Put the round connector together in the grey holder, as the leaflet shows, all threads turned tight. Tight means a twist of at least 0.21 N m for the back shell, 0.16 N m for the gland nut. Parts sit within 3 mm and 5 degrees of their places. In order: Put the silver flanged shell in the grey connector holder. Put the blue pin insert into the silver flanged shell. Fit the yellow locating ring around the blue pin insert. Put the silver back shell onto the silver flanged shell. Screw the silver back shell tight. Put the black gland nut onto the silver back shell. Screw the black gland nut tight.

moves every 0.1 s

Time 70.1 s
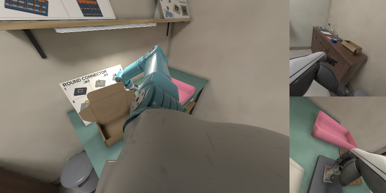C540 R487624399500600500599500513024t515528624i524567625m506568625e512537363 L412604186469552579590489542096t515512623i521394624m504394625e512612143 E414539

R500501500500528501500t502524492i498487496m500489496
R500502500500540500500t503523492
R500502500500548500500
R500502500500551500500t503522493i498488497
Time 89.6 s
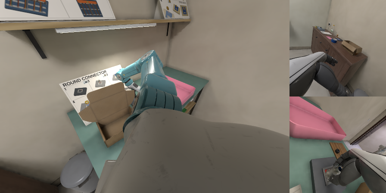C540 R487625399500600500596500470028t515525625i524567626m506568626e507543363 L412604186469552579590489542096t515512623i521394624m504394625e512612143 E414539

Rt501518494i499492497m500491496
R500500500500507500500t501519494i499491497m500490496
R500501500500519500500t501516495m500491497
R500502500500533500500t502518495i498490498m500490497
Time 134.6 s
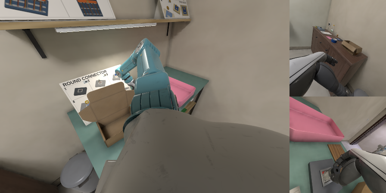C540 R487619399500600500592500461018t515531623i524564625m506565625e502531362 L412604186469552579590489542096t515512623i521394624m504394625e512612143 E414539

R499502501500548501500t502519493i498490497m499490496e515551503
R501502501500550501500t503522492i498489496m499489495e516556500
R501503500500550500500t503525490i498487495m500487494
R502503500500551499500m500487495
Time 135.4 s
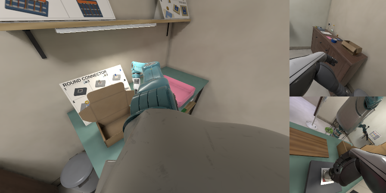C540 R487620399500600500492500400018t515531623i524563624m506564624e509554362 L412604186469552579590489542096t515512623i521394624m504394625e512612143 E414539

R500503500500528500500
R500503500500531500500
R500502500501532500500t503523492i498489497m499489496
R500502500501536500500
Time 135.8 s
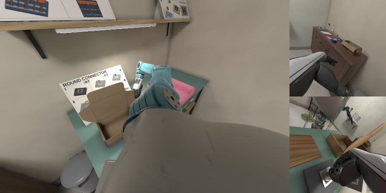C540 R487620399500600500448500414018t515531623i524563625m506564624e521556360 L412604186469552579590489542096t515512623i521394624m504394625e512612144 E414539

R500503500500544500500e548521480
R500502500500550501500
R500502501501551500500t503522492i499490497m500490497e550521469
R500502501501551500500e543523466
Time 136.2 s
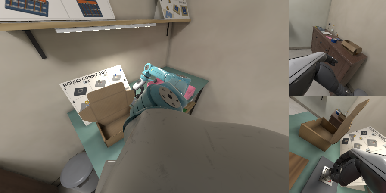C540 R488620399501600500405501470018t515531623i524563625m506564625e542564350 L412604186469552579590489542096t515512623i521394624m504394625e512612144 E414539

R500502500500552501500t503521492m500490496e536526464
R500502500500548501500t503520493e527522468
R500502501501538501500t503519493
R499502501501526501500i498491497e511509484
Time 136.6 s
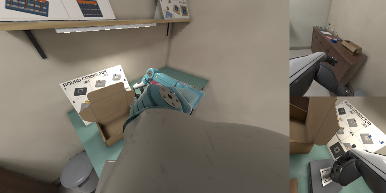C540 R488620399500600500405500532018t515531623i524563625m506564624e554572338 L412604186469552579590489542096t515512623i521394624m504394625e512612144 E414539

R499502500501513500500m499491496
hold
R500502501500500500500
hold
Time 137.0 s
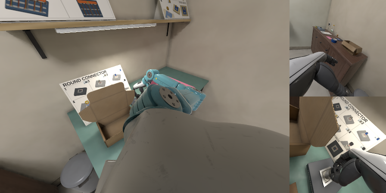C540 R488620399500600500408500539018t516531623i524563625m506564624e555573336 L412604186469552579590489542096t515512623i521394624m504394625e512612144 E414539

Rt502521493i498489497m500490497
hold
Rt501512496i499494498m500495498
R500501500t500501500i500499500m500499500
Rt500499500i500501500m500501500
R499500500t500499500i500502500m500501500
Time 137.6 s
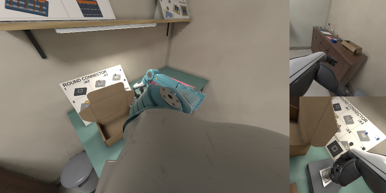C540 R488620398500600500408500539021t515529624i524565625m506565625e555573335 L412604186469552579590489542096t515512623i521394624m504394625e512612143 E414539

Rt500499500i500502500m500502500
R500499501t500498500i500502500m500503500
R500499501500494500500t500497500i500503500m500503500
R499499500500482500500m500501500
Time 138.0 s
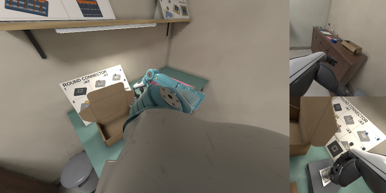C540 R488620399500600500407500536026t515527624i524567625m506568625e555573336 L412604186469552579590489542096t515512623i521394624m504394625e512612143 E414539

R499500500500468500500t500497500
R500500501500455500500m500501500e473493526
R499500501500447500500i499501500
R499500501500444500500
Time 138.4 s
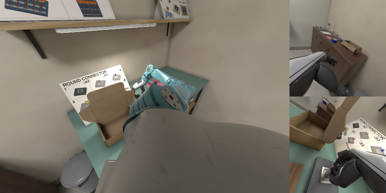C540 R488620399500600500403500475030t515524624i524569625m506569625e544570346 L412604186469552579590489542096t515512623i521394624m504394625e512612143 E414539

R499500500500444499500m501501500
R499500500500444499500i500501500
R499500500500447499500
R500499501501455500500t500499501
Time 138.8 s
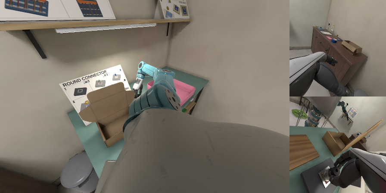C540 R487620398500600500452499412031t515524624i524570625m507570625e522560359 L412604186469552579590489542096t515512623i521394624m504394625e512612143 E414539

R500499501501461500500
R501499500500461499500
R500498501500459499500
R500499501501458499500
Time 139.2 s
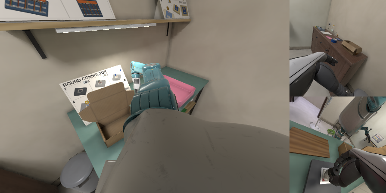C540 R487619399499600500511500401032t515523625i524570625m507570625e508555362 L412604186469552579590489542096t515512623i521394624m504394625e512612143 E414539

R500500500501453499500
R500500500501447500500e496468505
R498501500500445500500
R500501498499446499500
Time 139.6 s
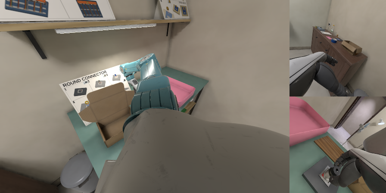C540 R487620399500600501577501436032t515523625i524570625m507570625e505543363 L411605186469552579590489542096t515512623i521394624m504394625e512612143 E414539

R501501498499453499500
R501499499500464500500
R500499500500479501500
R500499500
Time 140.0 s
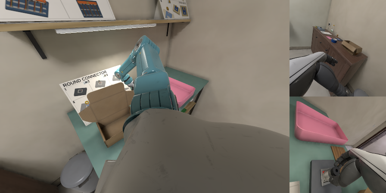C540 R487620399500600500599500485032t515523625i524570625m507570625e501528362 L411605186469552579590489542096t515512623i521394624m504394625e512612144 E414539

R500500500
hold
Rt500503500i500499500m500499500
Rt500506500i500496500m500496500
hold
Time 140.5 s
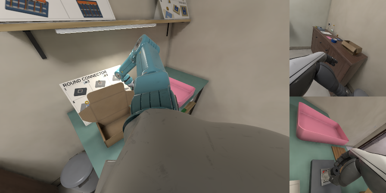C540 R487620399500600500599500486028t515526625i524569625m507569625e501528362 L412605186469552579590489542096t515512623i521394624m504394625e512612144 E414539

Rt500505500i500496500m500496500
Rt500500499i500496500m500496500
Ri500495500m500495500
Rt501511497i499496499m499496499
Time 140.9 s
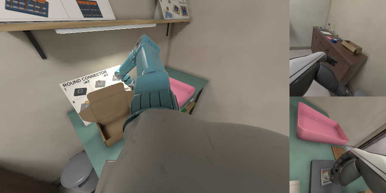C540 R487620399500600500599500486022t515527624i524564626m507564625e501528362 L411605186469552579590489542096t515512623i521394624m504394625e512612144 E414539

Rt502525492i499492497m499492496
Rt504535486i498487495m499487493
R500501500500509500500t504531488
R500502500500522500500t503528489
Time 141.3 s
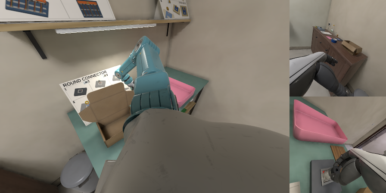C540 R487620399500600501597501476018t515531624i524565625m506565625e502529362 L412605186469552579590489542096t515512623i521394624m504394625e512612144 E414539

R500502501500535500500t503527490m500487495
R500502502500545500500t503525490i498488496m500488495
R501502501500551500500t502523492m500489496e514556499
R503503500499553500500t502521493i498489497m499490496
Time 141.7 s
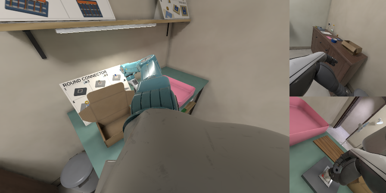C540 R487620399500600501561501420018t515531624i524565625m507565625e506547363 L412604186469552579590489542096t515512623i521394624m504394625e512611143 E414539

R500503499499551500500t502520493i498490497
R500503499500550500500t502519493i498491497m499491496
R500503500500542500500t502519494m500491497
R501503500500531500500t502520493i499490497m500491497e514500499
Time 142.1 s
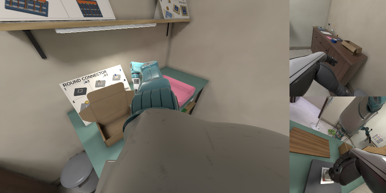C540 R487620399500600500499500400019t515531624i523565625m506564625e507553362 L412604186469552579590489542096t515512623i521394624m504394625e512612144 E414539

R500503499500525500500t502523492i499489497m500490496
R500503499500524500500
R500503500500526500500
R500503500500533500500
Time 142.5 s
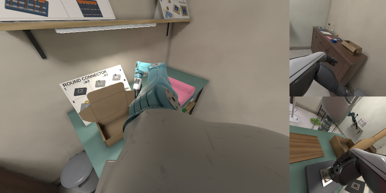C540 R487620399500600500461500408018t515531624i524564625m506564624e516554361 L412604186469552579590489542096t515512623i521394624m504394625e512612144 E414539

R500503499500538500500
R501503500500543500500
R501502500500549500500e552524474
R500502500501552500500e551531466
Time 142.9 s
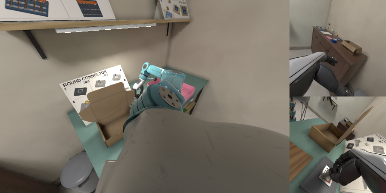C540 R488620399501600500412501452018t515531624i524564625m506564624e536561354 L412604186469552579590489542096t515512623i521394624m504394625e512612144 E414539

R500502500501552501500
R500502500500552501500e537523465
R500502500500552501500t502522493m500491497e530522465
R499502500501546501500e519522471
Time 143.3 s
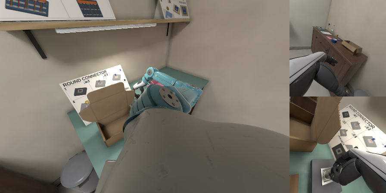C540 R488620399501600500403501526018t515531624i524564625m506564624e552571340 L412604186469552579590489542096t515512623i521394624m504394625e512612144 E414539

R499502500501536501500e509522477
R499502500500522501500t502521493i498490497e502517486
Rt502520493m500491497
Rt502519493i498491497m500492497
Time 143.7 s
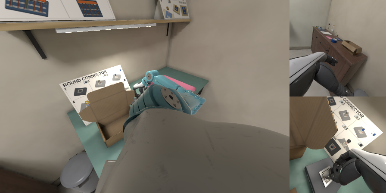C540 R488620398499600500414500551020t515530624i524565625m506565625e555577333 L412604186469552579590489542096t515512623i521394624m504394625e512612144 E414539

Rt502519494
Rt502517495i498492498m500493498
Rt501508498i499496499m500497499
R499501501t500499500i501500500m500501500
R500500500i500501500
R500500500t500499500i500502500m500502500
R499499500t500499500i500502500m500502500
Rt500497500i500504500m500504500
R499499500500491500500t500494500i500504500m500504500
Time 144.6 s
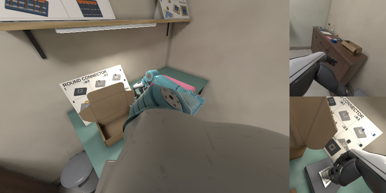C540 R488620398500600500413500549027t515527624i524569625m506569625e555577333 L412604186469552579590489542096t515512623i521394624m504394625e512612143 E414539

R500500500500479500500t500495500i499502500m500502500
R500501501500464499500t500497500
R500500501500452499500e475490528
R499500501500446500500
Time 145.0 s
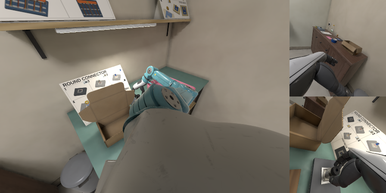C540 R488620398501600500400501493032t515523624i524570625m506570625e548574341 L412604186469552579590489542096t515512623i521394624m504394625e512612143 E414539

R499500501500444501500
R499500500500444500500m500500501
R499500500500445499500
R500500500501449499500
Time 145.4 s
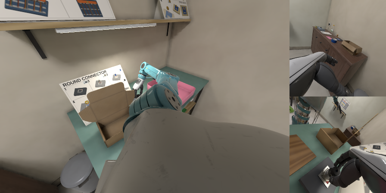C540 R487620399499600500437500422032t515523624i524570625m506570626e529564356 L412604186469552579590489542096t515512623i521394624m504394625e512612143 E414539

R500499501501455500500
R500499500500459499500
R500499501500461499500
R500499501501462499500
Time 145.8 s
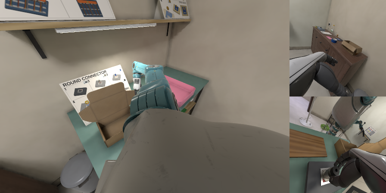C540 R487620399499600500493500400032t515523624i524570625m506570626e512557361 L412604186469552579590489542096t515512623i521394624m504394625e512612143 E414539

R501499501501461499500
R501501500500455499500
R499500500500448500500e496483503
R498500500501445500500e494456505
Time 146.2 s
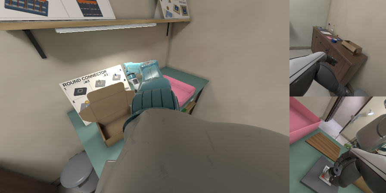C540 R487620399499600501561501420032t515523624i524570625m506570626e507552362 L412604186469552579590489542096t515512623i521394624m504394625e512612143 E414539

R499501499500445499500
R501501498499446499500
R502501498499447500500
R501499499499456500500
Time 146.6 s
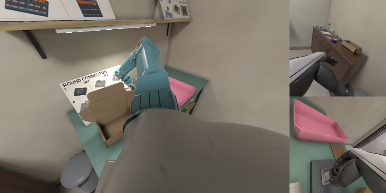C540 R487620399500600500599500488032t515523624i524570625m506570626e502530362 L412605186469552579590489542096t515512623i521394624m504394625e512612144 E414539

R501499499500467500500
R500500500500482500500
hold
hold
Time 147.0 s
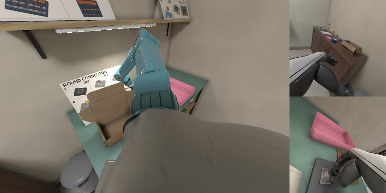C540 R487620399500600500599500511032t515523624i524570625m506570626e501523360 L412604186469552579590489542096t515512623i521394624m504394625e512612143 E414539

Rt501503500i500498500m500496500
R500500500500500500500t501505500i500496500m500494500
Rt500505500i500496500
Rt500505500i500496500m500495499
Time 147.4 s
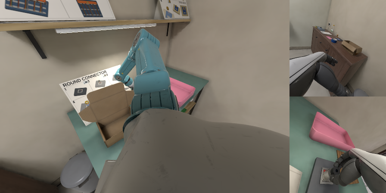C540 R487620399500600500599500511023t515528624i524566625m506565626e501523361 L412604186469552579590489542096t515512623i521394624m504394625e512612143 E414539

Rt500504500i500496500m500499499
Rt500505499i500499500m500496499
Rt501516495i499494498m500491497
Rt502521493i499491497m499488496
R500500500500502500500t502518494i499492498m499490496
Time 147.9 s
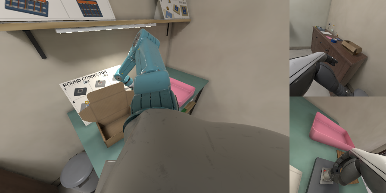C540 R487620399500600500599500511018t515530624i524564625m506564626e501523361 L412604186469552579590489542096t515512623i521394624m504394625e512612143 E414539

R500501500500513500500i499492498m500489496
R500502500500526500500t501516495
R500502501500539501500t501515496
R499503501500549501500t501516495
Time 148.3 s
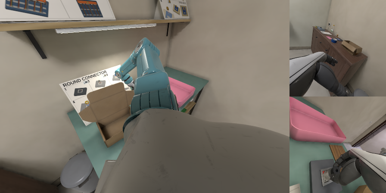C540 R487620399500600500594500467019t515530624i524563625m507564626e502531362 L412605186469552579590489542096t515512623i521394624m504394625e512612144 E414539

R499503501500553501500t502518495m499489496
R501503501500554500500t502518494
R502503500500555500500t502517495
R500504498499553500500t502516495
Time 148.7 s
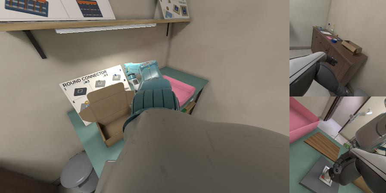C540 R487620399500600500541500409018t515530624i524563625m507564626e506553362 L412605186469552579590489542096t515512623i521394624m504394625e512612143 E414539

R500503500500539500500m499490496
R500503501500522500500t502515495i499493498
R500502501500513500500
R500502500500511500500
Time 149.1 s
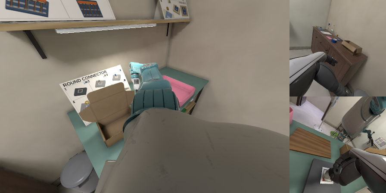C540 R487620399500600499508499400018t515530624i524563625m506563625e507555362 L412605186469552579590489542096t515512623i521394624m504394625e512612144 E414539

R500502500501511500500e505492502
R500502500501511500500t502517495e504490503
R500502501500511500500t502518494i498492497m500490496e501490501
R500502501500511500500
